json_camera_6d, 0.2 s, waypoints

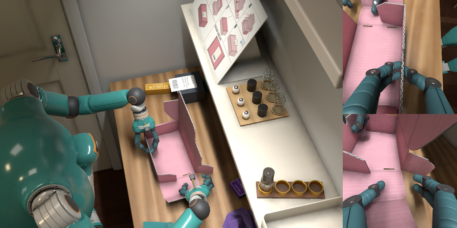R 94 263 1783, 0 -24 97, 94 -32 -8, 59, tips 0 -41 145, 12 36 147, -12 36 146. L -86 144 1871, 21 90 38, -96 27 -12, 0, tips 0 11 144, 12 -3 146, -12 -3 144. Base. Camera 1595, -6 -62 -79
{"right": {"position": [0.094, 0.263, 1.783], "rotation": [-0.330, -0.915, -0.230, 0.944, -0.320, -0.083], "gripper": 0.059, "thumb": [0.000, -0.041, 0.145], "index": [0.012, 0.036, 0.147], "middle": [-0.012, 0.036, 0.146]}, "left": {"position": [-0.086, 0.144, 1.871], "rotation": [0.211, 0.336, -0.918, -0.955, 0.271, -0.120], "gripper": 0.000, "thumb": [0.000, 0.011, 0.144], "index": [0.012, -0.003, 0.146], "middle": [-0.012, -0.003, 0.144]}, "base": [0.000, 0.000, 0.000]}

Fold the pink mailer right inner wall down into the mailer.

{"right": {"position": [0.101, 0.264, 1.787], "rotation": [-0.338, -0.906, -0.254, 0.941, -0.323, -0.099], "gripper": 0.068, "thumb": [0.000, -0.046, 0.145], "index": [0.012, 0.041, 0.147], "middle": [-0.012, 0.041, 0.146]}, "left": {"position": [-0.086, 0.145, 1.873], "rotation": [0.213, 0.338, -0.917, -0.955, 0.268, -0.123], "gripper": 0.000, "thumb": [0.000, -0.010, 0.132], "index": [0.012, 0.014, 0.137], "middle": [-0.012, 0.011, 0.137]}, "base": [0.000, 0.000, 0.000]}
